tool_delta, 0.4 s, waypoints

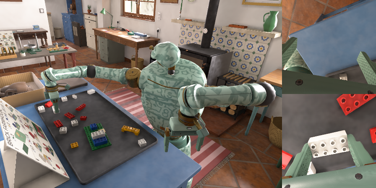R -492 616 965, -1 100 0, 53 0 -85, 62. L 172 481 516, -1 100 -1, -100 -1 -9, 110. Base. Camera 664, 2 46 89, 100 -4 0

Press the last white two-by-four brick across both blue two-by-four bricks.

R534600473499501550490 L500500500 B500500500
